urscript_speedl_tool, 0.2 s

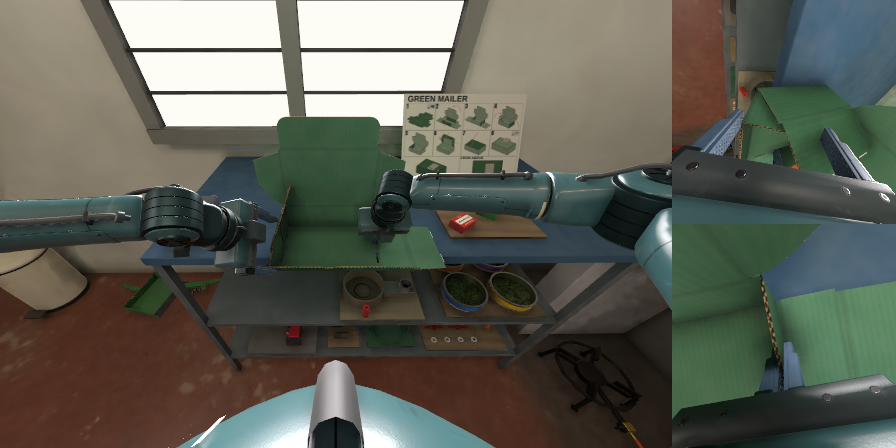R 105 411 431, -1 92 39, 100 -1 3, 2. L -138 342 341, 32 78 54, -6 -55 83, 100. Base. Head 0 40. Camera 1249, 0 64 77, 100 0 0

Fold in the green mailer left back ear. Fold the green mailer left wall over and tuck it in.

speedl(in_tool([0.000, 0.000, 0.000, 0.00, 0.00, 0.00]), a=5) # right
rq_move(255) # right
speedl(in_tool([-0.006, 0.095, 0.055, -0.01, 0.13, 0.03]), a=5) # left
rq_move(24) # left
set_base([0.000, 0.000, 0.00])
set_head([0.00, 0.00])
